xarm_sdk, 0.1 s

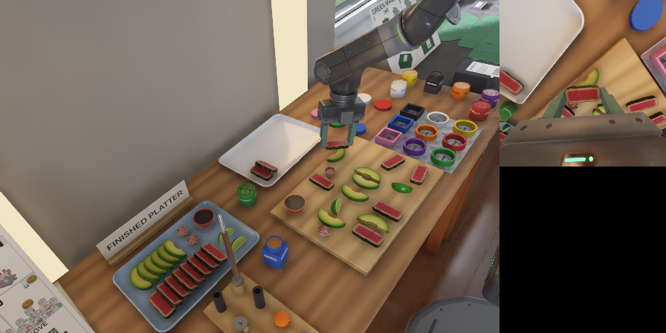R 596 -51 72, 0 15 -99, -68 -72 -11, 64. Base. Camera 245 641 693, 53 -52 -67, -77 -63 -12
arm.set_servo_cartesian([595.8, -51.5, 72.1, -173.9, 5.9, -42.8])
arm.set_gripper_position(498)
base.move(0.0, 0.0, 0.0)

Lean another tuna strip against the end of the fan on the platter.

arm.set_servo_cartesian([647.9, -12.6, 71.8, -172.0, 14.5, -62.6])
arm.set_gripper_position(480)
base.move(-0.1, 0.0, 0.0)
